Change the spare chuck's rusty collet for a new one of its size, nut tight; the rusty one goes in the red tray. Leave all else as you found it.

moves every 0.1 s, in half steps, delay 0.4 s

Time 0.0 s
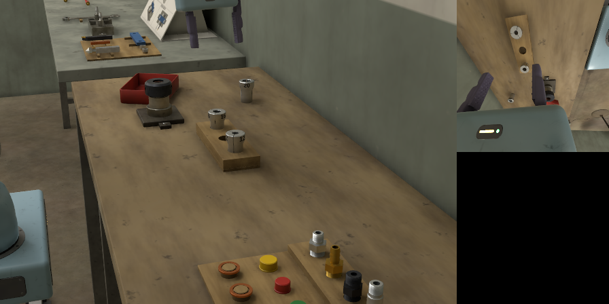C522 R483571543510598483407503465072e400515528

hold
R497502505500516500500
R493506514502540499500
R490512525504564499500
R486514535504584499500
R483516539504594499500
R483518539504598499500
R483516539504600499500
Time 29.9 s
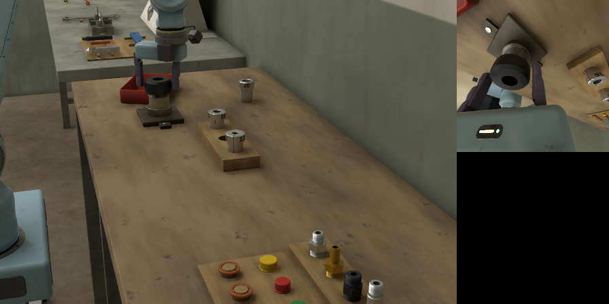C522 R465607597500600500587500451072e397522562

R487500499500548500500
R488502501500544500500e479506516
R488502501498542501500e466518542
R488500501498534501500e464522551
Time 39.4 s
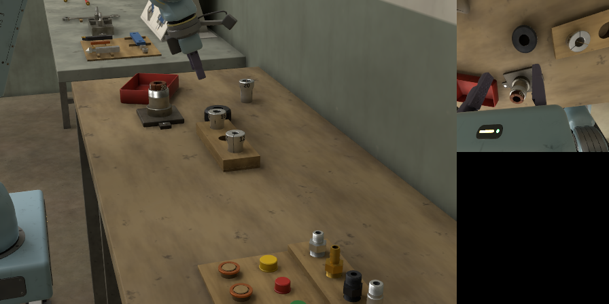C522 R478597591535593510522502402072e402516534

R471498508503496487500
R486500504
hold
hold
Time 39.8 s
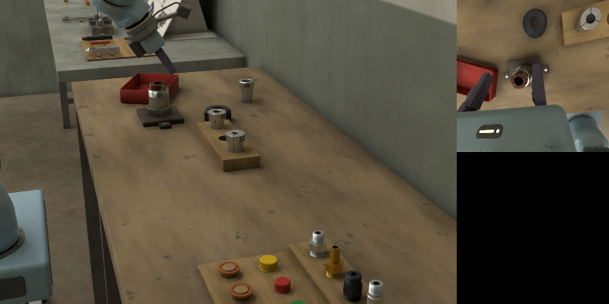C522 R464595593555582517528500404072e388513531

hold
hold
R499514502500502500476
R498528507
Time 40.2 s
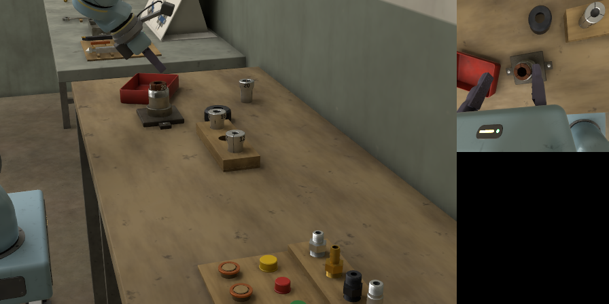C522 R461595594558580518529500404072e386513530

R496532509499500498500
R498530509
R498528507
R499524504
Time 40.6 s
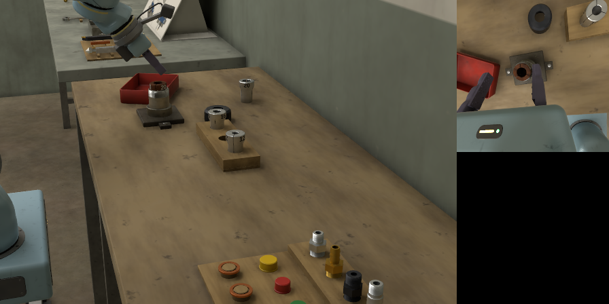C522 R461598595558580517528500404064e388513531

R499512502
hold
hold
R500500500500500500460
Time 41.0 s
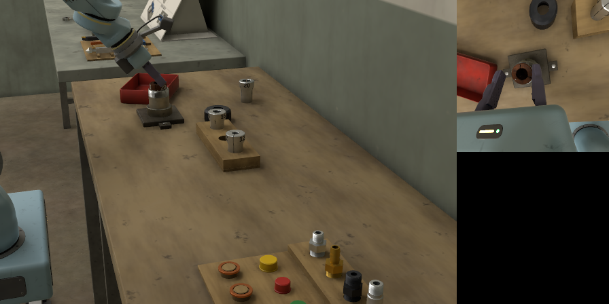C522 R460604596558579517529500404048e392514534

R500500500500500500460
R500500500500500500460
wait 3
R500500500500500500460
R500500500500500500490
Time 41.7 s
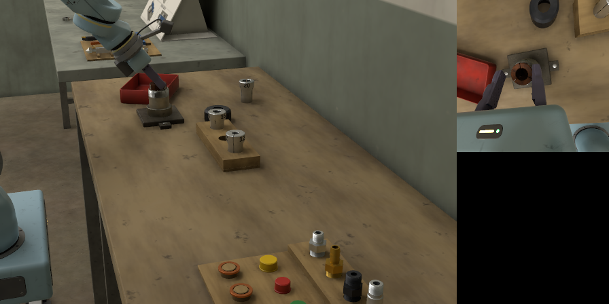C522 R460605597558579517529500404048e393514534

R500500500500500500490
R499500498500500500490
R499496498
R500478500
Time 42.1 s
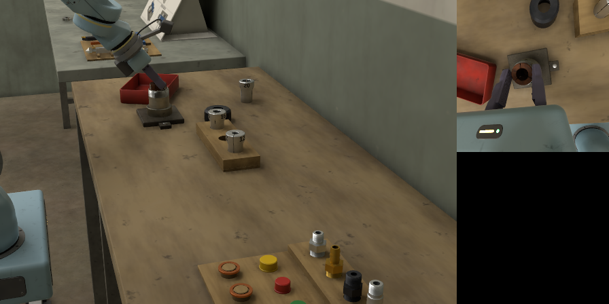C522 R460605597558579517529500404035e393514534

R498454501
R498436501
R497430505
R496442518500498500500
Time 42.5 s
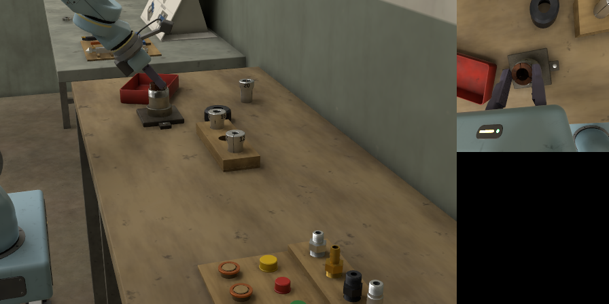C522 R460603597558579517529500404035e392514534

R494462533500496500500
R491488554500492500500
R489506575500486500500
R486516590500484500500
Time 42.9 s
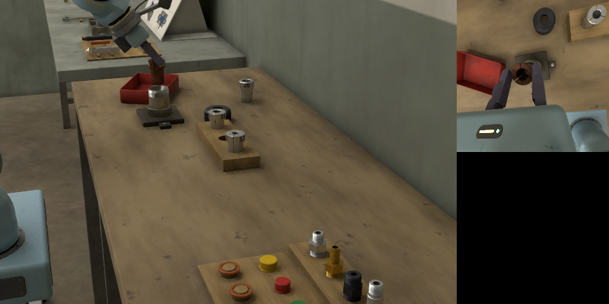C522 R460589598558579518529500404035e385513530

R483518600502484499500
R483518600502484499500
R483518600500482500500
R484526589500482500500
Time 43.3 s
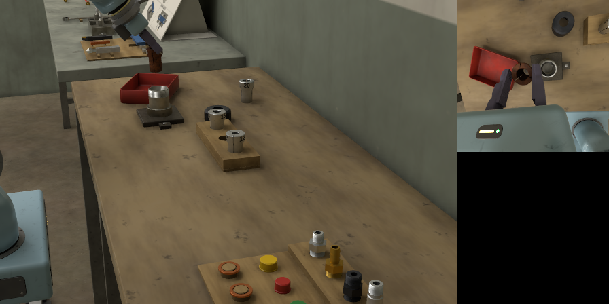C522 R457589614556580522538499407035e393514536

R486534574502486499500
R491536546502492499500
R495532522
R500520506
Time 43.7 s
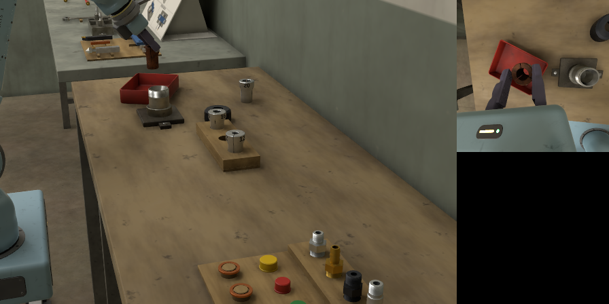C522 R453594635553580529549500413035e404519549

hold
R499500498
hold
hold
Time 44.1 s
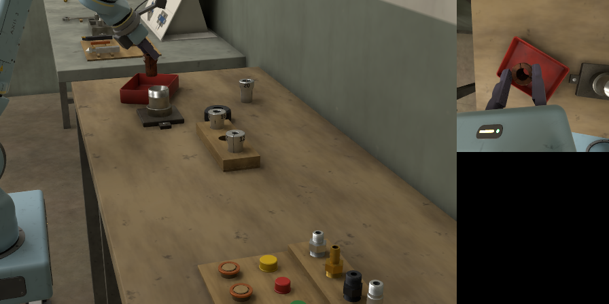C522 R452601642552579532552500415035e407522555

hold
R500516500
R502534501
R502540501
R500536500
R498528501
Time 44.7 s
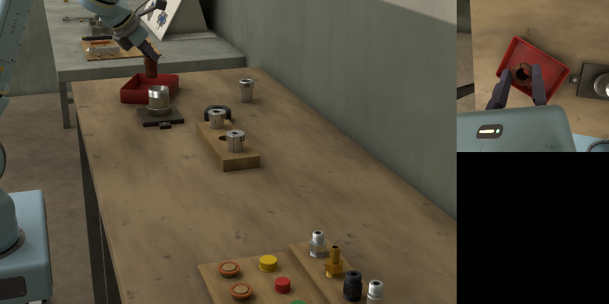C522 R452601642552579532552500415035e408522555

R500518500
R500508500
R500502500
hold
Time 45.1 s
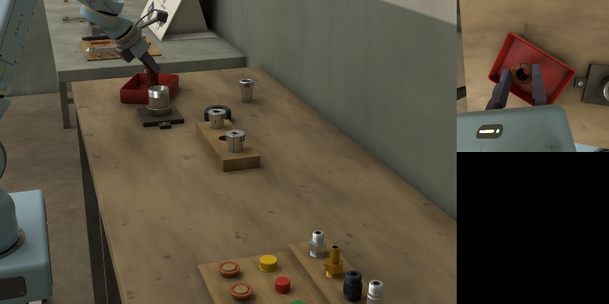C522 R452610642552579532552500415035e410524559

hold
R500502500500500500513
hold
hold
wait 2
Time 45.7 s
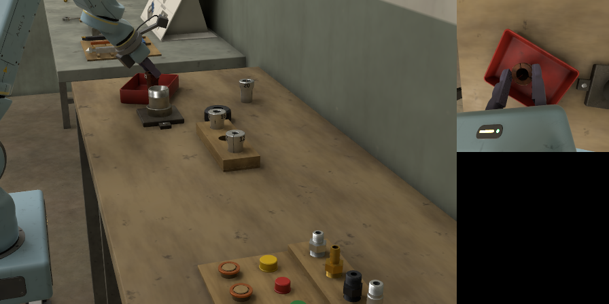C522 R452611642552579532552500415035e410525559

hold
R501498498
R503496495
R502482493
R503464495
R509454496
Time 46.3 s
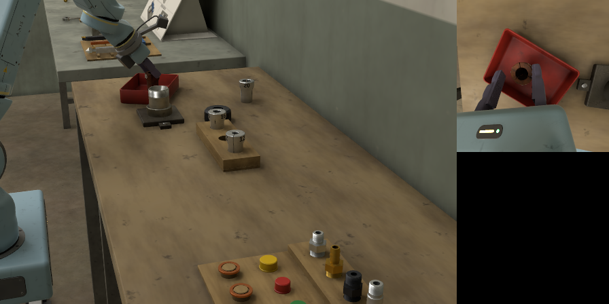C522 R452611642552579532552500415048e410525559

R521456494500502500500
R542466487500506500500
R565484481500512500500
R582498474499514498500
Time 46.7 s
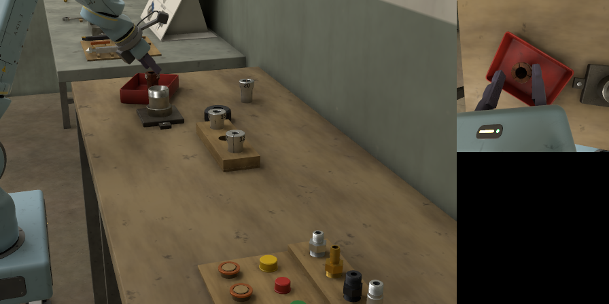C522 R453606641552579532552500415048e408523556

R592502472499514498500
R597500468501516498500
R599502468501516498500
R599502468499516498500
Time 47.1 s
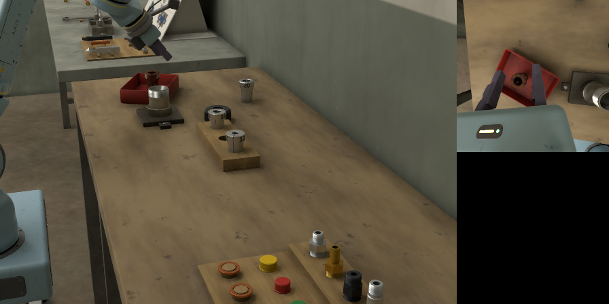C522 R464600638554579529547500412048e412523554

R597504468499516498500
R594502471501516498500
R584500474501514498500
R567504478499510498500
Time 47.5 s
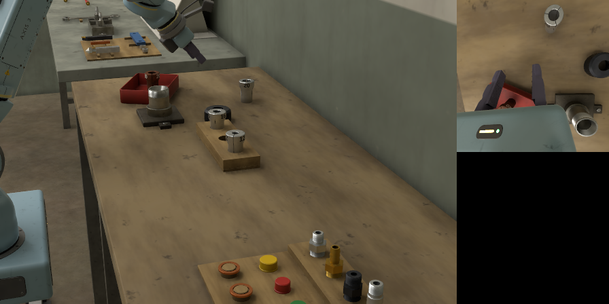C522 R486600631558578522536500407048e421527554

R540508487500506500500
R519506495
R508502498
hold
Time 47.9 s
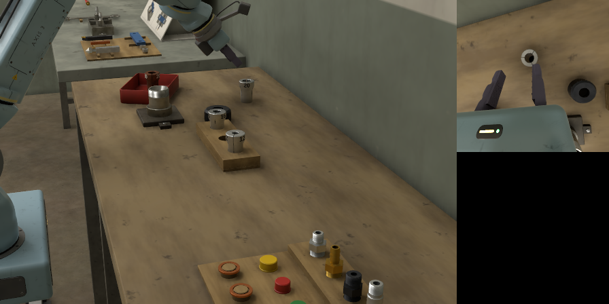C522 R506601625561577516525500403048e429532555

hold
R498500501
hold
hold
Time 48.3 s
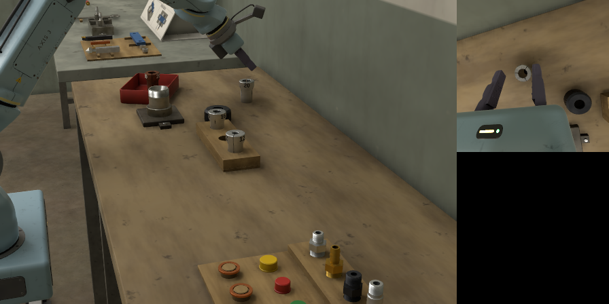C522 R510602623561578515523500403048e431533555

hold
R497514503
R495528505
R496534507
R496534507
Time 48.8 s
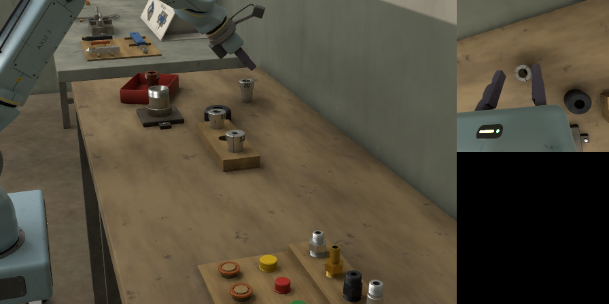C522 R509602623562577515523500403048e431533555

R496530507
R497524505
R501512502
R500504500
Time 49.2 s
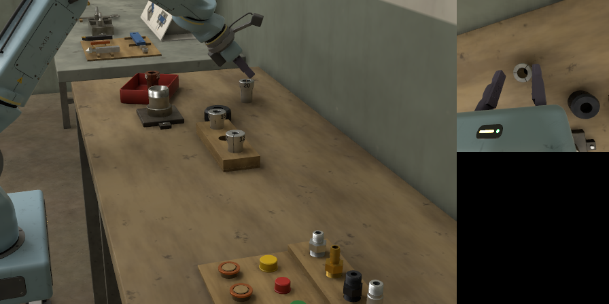C522 R508609625562577515523500403048e432535558

hold
hold
R500500500500500500460
R500500500500500500460
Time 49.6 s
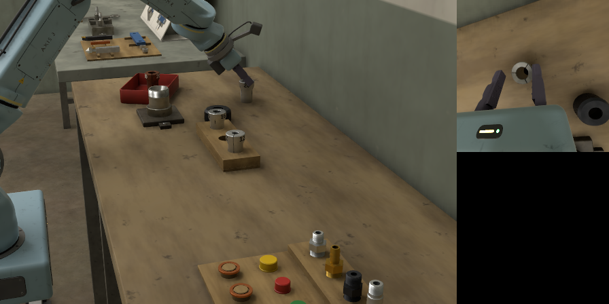C522 R508612626562577515523500403048e432536559

R500500500500500500460
R500500500500500500463
hold
hold
R500496500
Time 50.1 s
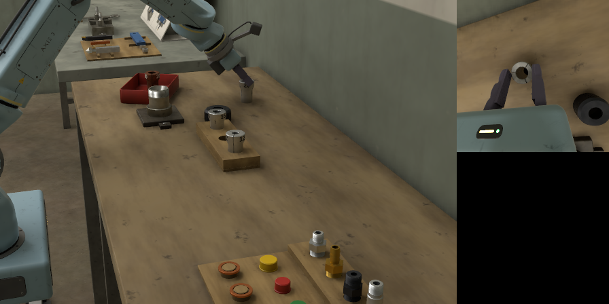C522 R508612626562577515523500403035e432536559

R500478500
R499454502
R498434501
R495422497
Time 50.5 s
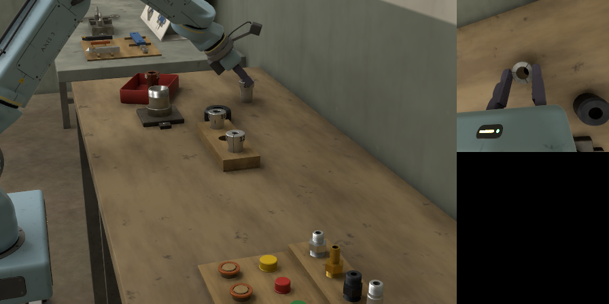C522 R508612626561578515523500403034e432536559

R483426490
R468438481
R449460470
R431476458500498500500
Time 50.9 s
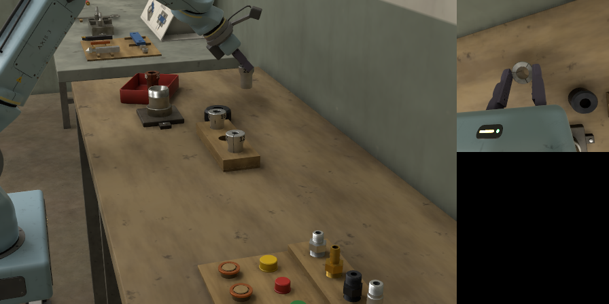C522 R508599625562577515523500403034e429533556

R421488452500496500500
R417496449
R412500449500498500500
R412500449
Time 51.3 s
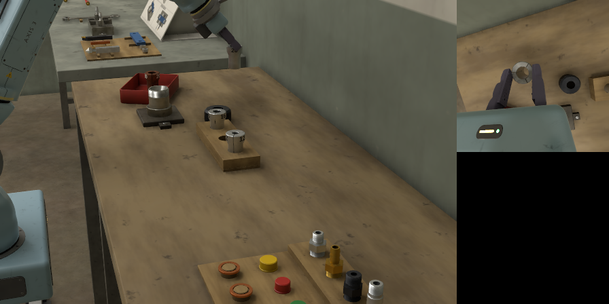C522 R497589619562577515524500403034e419524548

R412500449501498502500
R417502451501496502500
R429504457
R443506465
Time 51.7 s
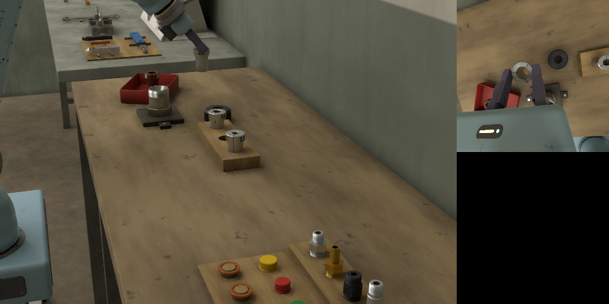C522 R478588608562577517526500404034e402516538

R468516479500500500500
R483522490
R493516498
hold
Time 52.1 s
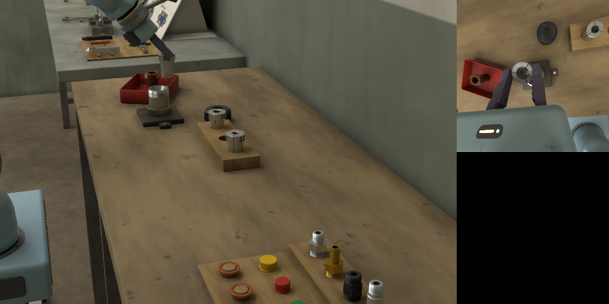C522 R462589598561577518528500404034e386513531

hold
hold
hold
R501510502
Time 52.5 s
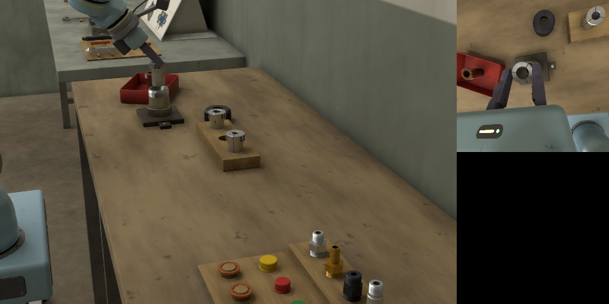C522 R460592597561577518528500404034e385513530

R501520502
R500528500500498500500
R500530500
R500532500
R501534502
R499526502
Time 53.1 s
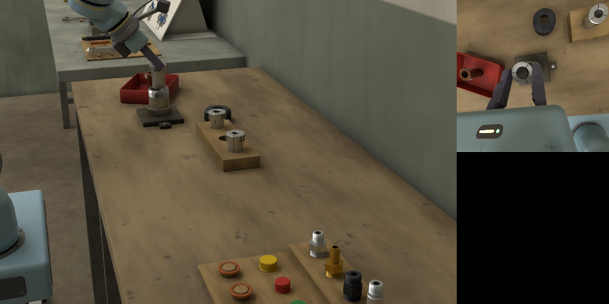C522 R460596597561577518528500404034e388513532

R499520502
R501512502
hold
hold
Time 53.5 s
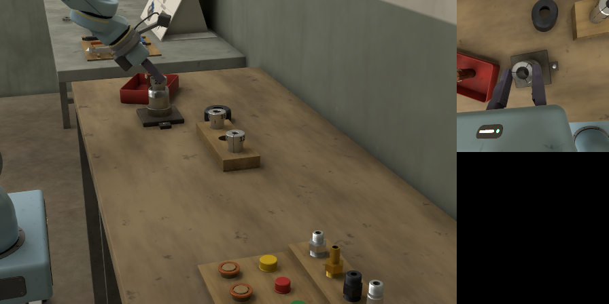C522 R460602597561577518529500404034e392514534

R500500500
hold
hold
hold
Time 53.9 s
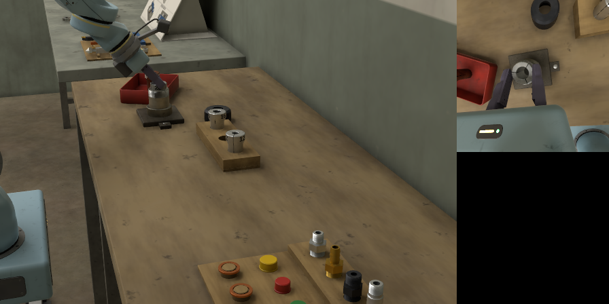C522 R460604597561577518529500404034e392514534

hold
hold
hold
hold
R500500500500500500538
R500502500
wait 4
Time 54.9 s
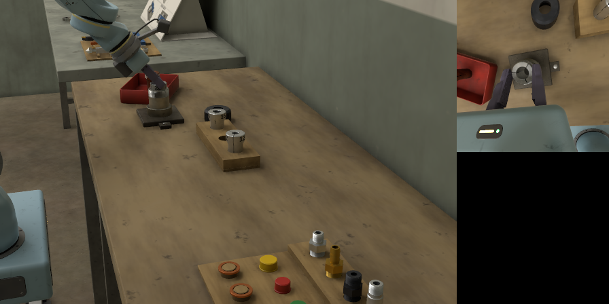C522 R460604597561577518529500404042e392514534

R502500499
R501498498
R503490495
R501472496
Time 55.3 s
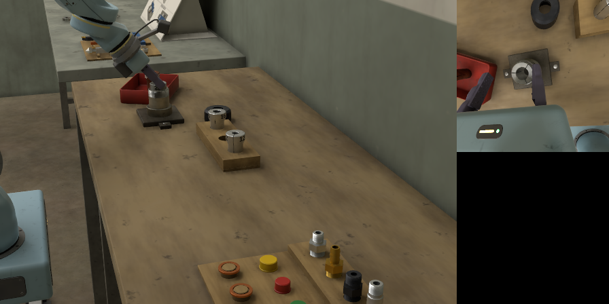C522 R460605597561577518529500404072e392514534

R503458497501500502500
R507460496499500504500
R517470495498502509500
R531486492496506518500
R541500489494506526500
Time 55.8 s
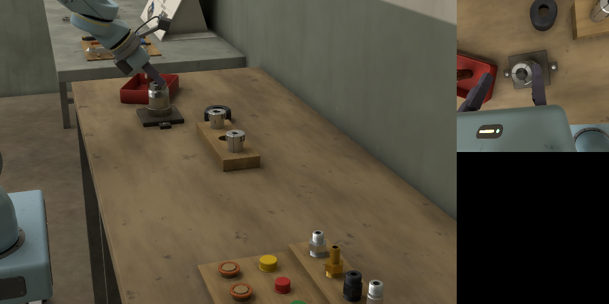C522 R460600596561577518529500404072e389513532

R550512487494506533500
R552518486492508533500
R554522486492508533500
R554524486494508533500
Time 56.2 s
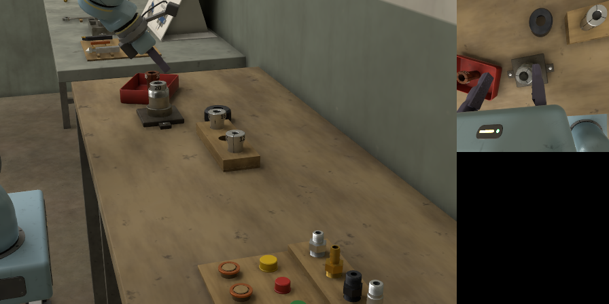C522 R465595595553583515526501404072e392514532

R554528484494508533500
R552530486492506531500
R550530487494506531500
R546528488495508528500
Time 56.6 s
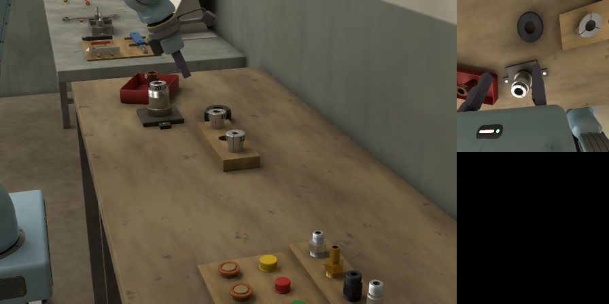C522 R477599592531595508521502402072e409518536

R535522491495506520500
R519514495497502511500
R510508497
hold
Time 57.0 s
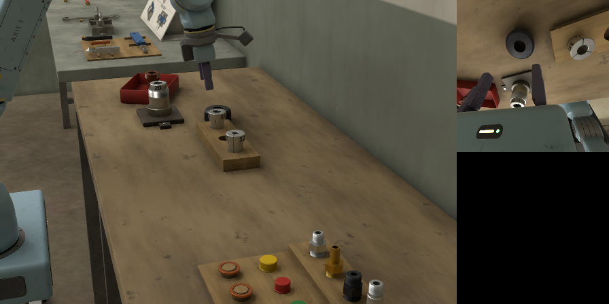C522 R489605589508600503515501401072e428526538

R500500500500500500500
hold
hold
R498502501
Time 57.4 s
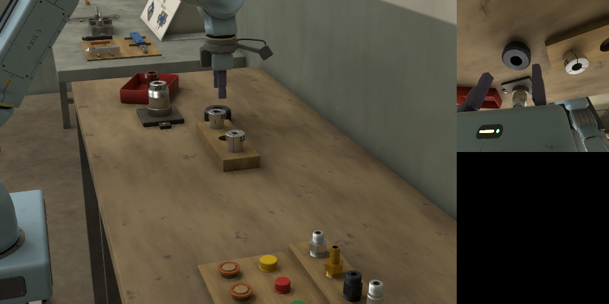C522 R493608588500600501513500401072e432529539

R496518499
R494534500498500501500
R494546502
R495550503
R497544505
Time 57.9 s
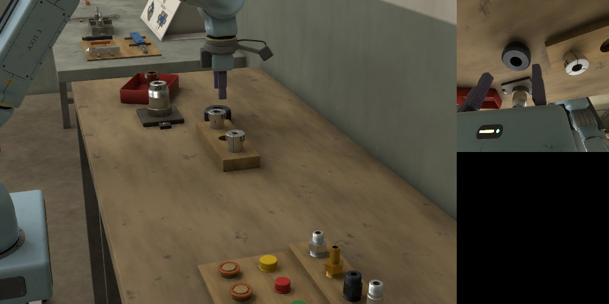C522 R492610588500600501513501401072e432529539

R498532507
R499516504
hold
R500500500
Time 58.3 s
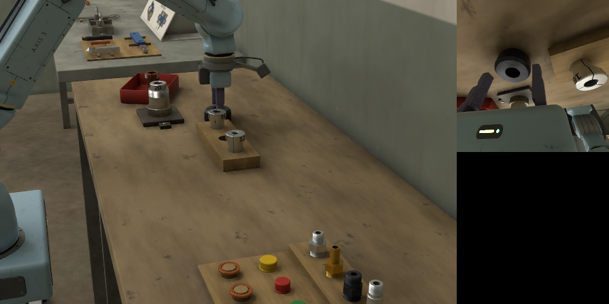C522 R491620588500600500513500401072e436532541

hold
R500500500500500500460
R500500500500500500460
R500500500500500500460
R500500500500500500460
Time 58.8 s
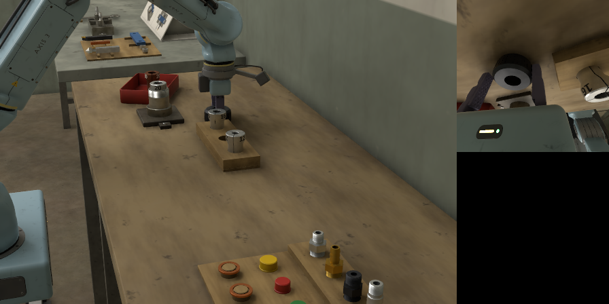C522 R491622589500600500513500401072e436532541

R500500500500500500490
R500500500500500500490
R500496500500500500490
R501476502
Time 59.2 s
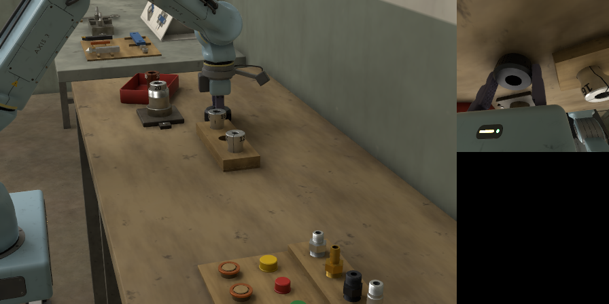C522 R491622589500600500513500401057e436532541

R499450502
R490424503
R482410503
R463416508500496500500
